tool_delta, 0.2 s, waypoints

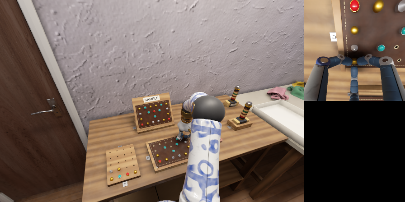R 202 697 588, 1 100 0, -98 1 22, 14, tips 0 -14 133, 13 8 133, -14 7 133. Base. Camera 729, 0 57 82, 100 0 0

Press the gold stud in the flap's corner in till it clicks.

R500500495501500500491t500505500i495497500m505498500 B500500500
